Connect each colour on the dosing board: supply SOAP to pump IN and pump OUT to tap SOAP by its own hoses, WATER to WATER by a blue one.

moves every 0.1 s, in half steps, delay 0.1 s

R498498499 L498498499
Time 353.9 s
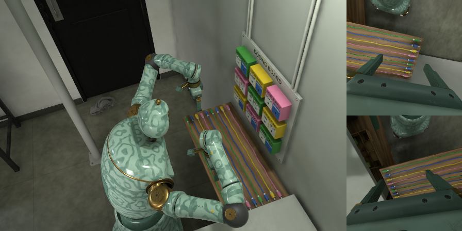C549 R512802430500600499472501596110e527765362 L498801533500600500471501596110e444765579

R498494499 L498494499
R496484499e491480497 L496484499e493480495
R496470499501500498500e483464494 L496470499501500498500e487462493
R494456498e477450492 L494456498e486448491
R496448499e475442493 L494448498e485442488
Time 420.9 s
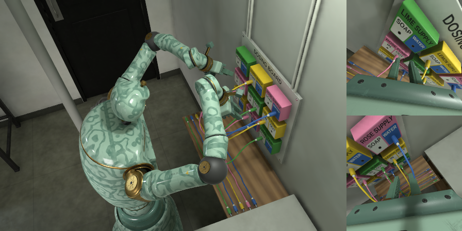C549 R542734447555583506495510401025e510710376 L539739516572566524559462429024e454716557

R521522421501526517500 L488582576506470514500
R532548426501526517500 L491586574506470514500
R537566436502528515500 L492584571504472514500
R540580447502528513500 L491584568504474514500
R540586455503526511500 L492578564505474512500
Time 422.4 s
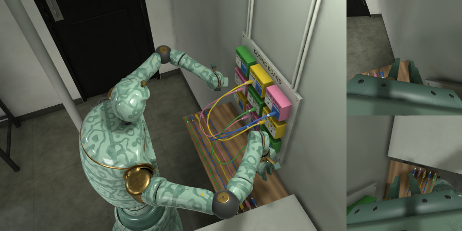C549 R570802412524595479426504433025e519744362 L533805565513575565599494487024e463742561

R516604496489524495500 L486576527504478507500e529538479
R511604497485524494500 L484576520507478506500e528538477
R505606497482522491500 L482578511508478507500e532544470
R499602498478522489500 L478578504508478507500
R491590495474522488500 L473572492509480505500
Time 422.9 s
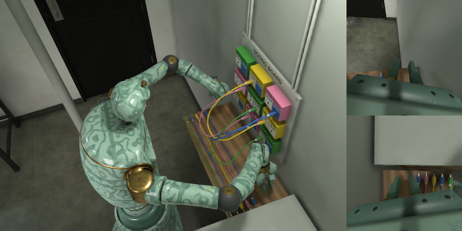C549 R573828411524590463414501448025e522755372 L529824570496572570600500506024e469751555

R483574495470518487500 L468564482512480503500
R473558494468516487500 L463556470512480503500
R464540494468514487500 L460546459512482501500e514542473
R459520498468514487500 L458532452512484501500e508534479
R455506504468512489500 L454524449510486501500e511520478
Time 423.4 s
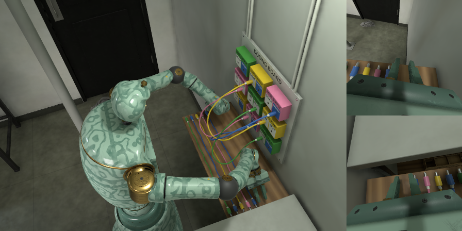C549 R565845410525571434407500464025e522768391 L519841562480563575597501525024e475765546

R463494506476508491500 L464514460506490500500
R473492507485504496500 L475508472504492499500
R484494504492502498500 L487502486
hold
hold
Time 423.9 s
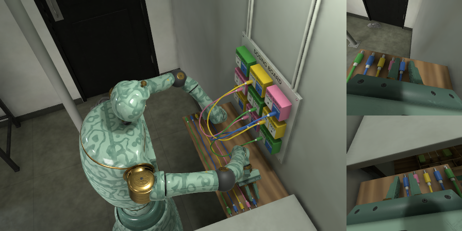C549 R559844411526560424405500468025e521768398 L513843555476561576595499531024e477766543

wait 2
R500506500 L500506500502500501500
R501514498 L500514500502498501500
R501520498 L500522500
R500524500 L500526500
R498526499 L498526499
